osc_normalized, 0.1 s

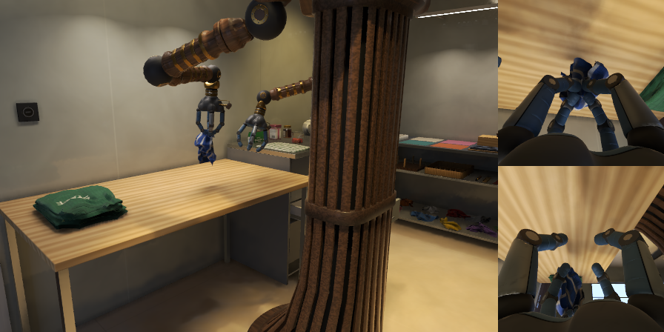R 639 -267 998, 0 40 -92, -71 65 28, 76, tips 0 -48 179, 48 0 179, 0 48 179, -48 0 179. L 665 -10 1094, 8 2 -100, -82 57 -5, 11, tips 0 15 173, 12 0 173, 0 -15 173, -14 1 173. Base. Camera -670 1101 1319, 68 -70 -22, -72 -69 0

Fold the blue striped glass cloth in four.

[0.017, 0.008, -0.004, -0.011, -0.001, 0.000, 0.22, 0.000, 0.000, 0.000, 0.000, 0.000, 0.000, 0.000, 0.000, 0.000, 0.000, 0.000, 0.000, 0.053, 0.003, -0.018, 0.000, 0.000, 0.000, 1.00, 0.000, 0.000, 0.000, 0.000, 0.000, 0.000, 0.000, 0.000, 0.000, 0.000, 0.000, 0.000, 0.000, 0.000, 0.000]
